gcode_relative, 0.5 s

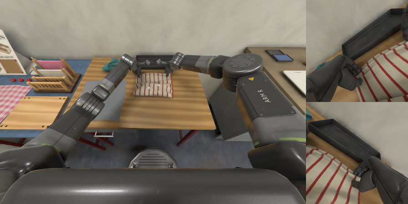R 692 -106 816, 3 8 -100, 100 0 3, 14, tips 15 29 124, 21 58 126, 4 60 125, -12 60 122, -27 63 110. L 684 103 816, 3 -8 -100, -100 0 -3, 15, tips 15 -29 124, 21 -59 126, 4 -58 125, -12 -60 122, -28 -62 109. Base. Head 0 54. Camera 89 0 1357, 54 0 -84, 0 -100 0

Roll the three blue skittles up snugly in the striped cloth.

T1 G91 G1 X-3.6 Y0.3 Z-0.1 A0.0 B0.0 C0.0 S0.0
T1 M100 (thumb) 0.1 7.7 0.1
T1 M100 (index) 0.0 -8.1 -0.6
T1 M100 (middle) 0.1 -6.3 0.8
T1 M100 (ring) 0.0 -9.5 0.2
T1 M100 (little) 0.1 -9.7 0.1
T2 G91 G1 X-4.1 Y0.3 Z0.0 A0.0 B0.0 C0.0 S0.0
T2 M100 (thumb) -0.4 -6.6 0.1
T2 M100 (index) 0.1 9.4 -0.7
T2 M100 (middle) 0.1 7.9 -0.1
T2 M100 (ring) 0.0 9.5 0.2
T2 M100 (little) -0.3 7.9 0.1
